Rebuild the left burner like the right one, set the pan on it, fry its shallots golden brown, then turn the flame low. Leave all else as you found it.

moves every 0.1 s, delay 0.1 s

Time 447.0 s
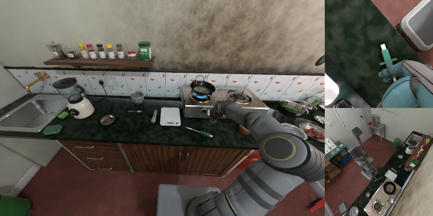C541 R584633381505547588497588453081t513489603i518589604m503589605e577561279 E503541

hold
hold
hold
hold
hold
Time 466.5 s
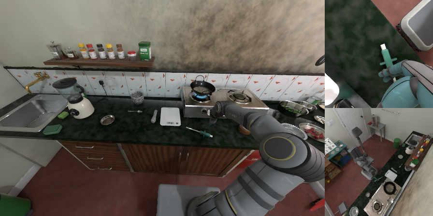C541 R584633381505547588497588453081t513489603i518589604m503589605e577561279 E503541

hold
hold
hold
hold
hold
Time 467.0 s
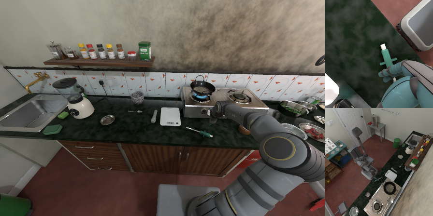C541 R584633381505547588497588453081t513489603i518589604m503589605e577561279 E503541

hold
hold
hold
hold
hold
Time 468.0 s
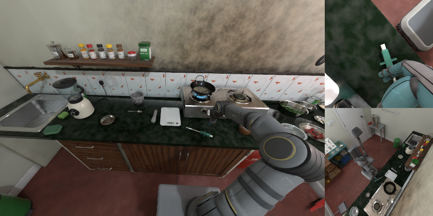C541 R584633381505547588497588453081t513489603i518589604m503589605e577561279 E503541

hold
hold
hold
hold
hold
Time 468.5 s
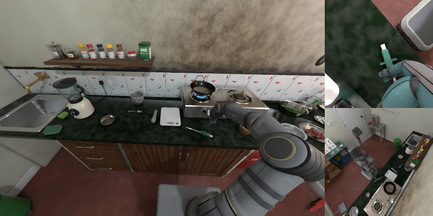C541 R584633381505547588497588453081t513489603i518589604m503589605e577561279 E503541

hold
hold
hold
hold
hold
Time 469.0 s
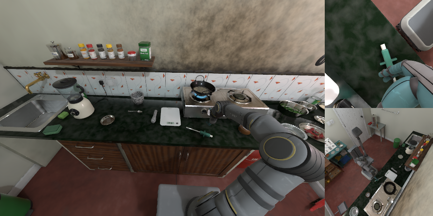C541 R584633381505547588497588453081t513489603i518589604m503589605e577561279 E503541

hold
hold
hold
hold
hold
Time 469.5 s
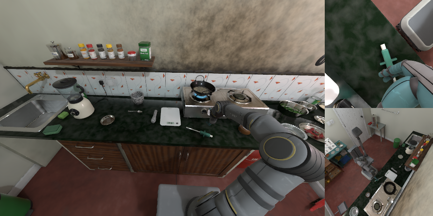C541 R584633381505547588497588453081t513489603i518589604m503589605e577561279 E503541

hold
hold
hold
hold
hold
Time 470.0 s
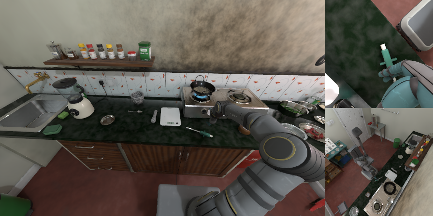C541 R584633381505547588497588453081t513489603i518589604m503589605e577561279 E503541

hold
hold
hold
hold
hold
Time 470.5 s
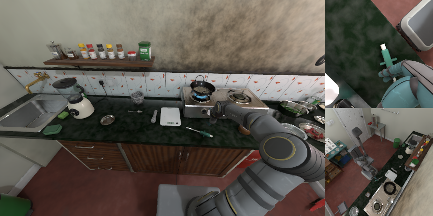C541 R584633381505547588497588453081t513489603i518589604m503589605e577561279 E503541

hold
hold
hold
hold
hold
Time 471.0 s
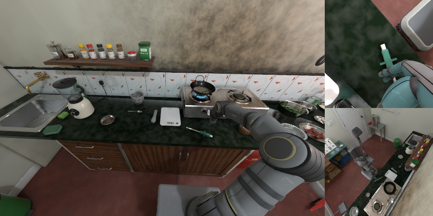C541 R584633381505547588497588453081t513489603i518589604m503589605e577561279 E503541

hold
hold
hold
hold
hold
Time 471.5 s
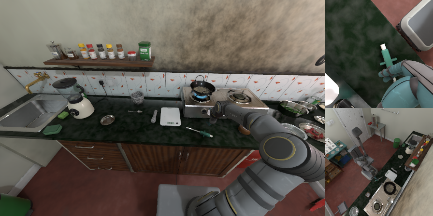C541 R584633381505547588497588453081t513489603i518589604m503589605e577561279 E503541

hold
hold
hold
hold
hold
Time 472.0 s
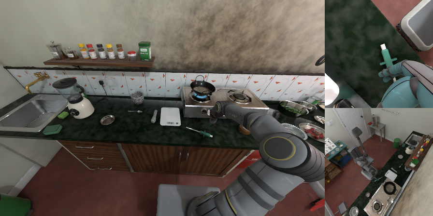C541 R584633381505547588497588453081t513489603i518589604m503589605e577561279 E503541

hold
hold
hold
hold
hold
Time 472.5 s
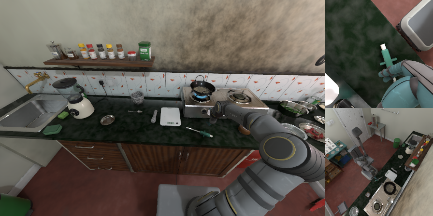C541 R584633381505547588497588453081t513489603i518589604m503589605e577561279 E503541

hold
hold
hold
hold
hold
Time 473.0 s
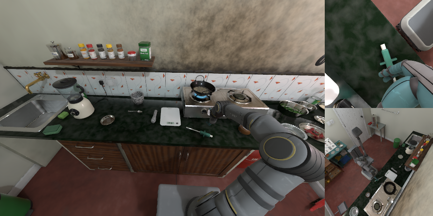C541 R584633381505547588497588453081t513489603i518589604m503589605e577561279 E503541

hold
hold
hold
hold
hold
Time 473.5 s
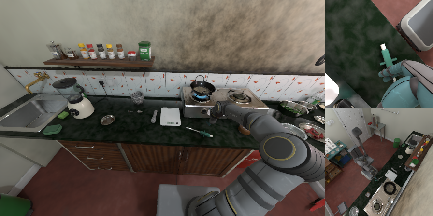C541 R584633381505547588497588453081t513489603i518589604m503589605e577561279 E503541

hold
hold
hold
hold
hold
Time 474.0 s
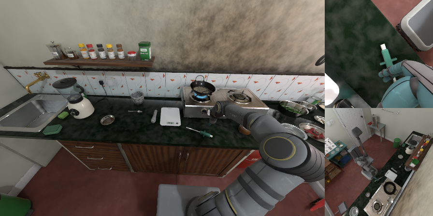C541 R584633381505547588497588453081t513489603i518589604m503589605e577561279 E503541

hold
hold
hold
hold
hold
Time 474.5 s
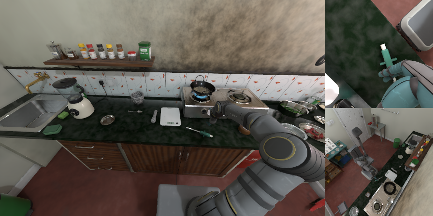C541 R584633381505547588497588453081t513489603i518589604m503589605e577561279 E503541

hold
hold
hold
hold
hold
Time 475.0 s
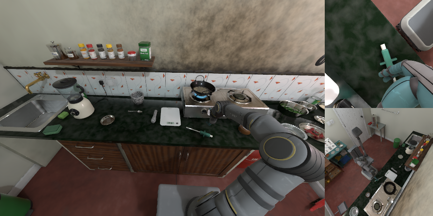C541 R584633381505547588497588453081t513489603i518589604m503589605e577561279 E503541

hold
hold
hold
hold
hold
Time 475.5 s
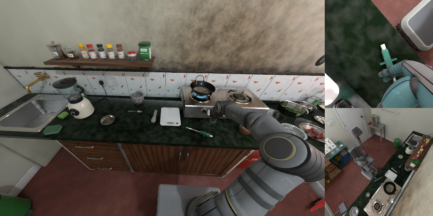C541 R584633381505547588497588453081t513489603i518589604m503589605e577561279 E503541

hold
hold
hold
hold
hold
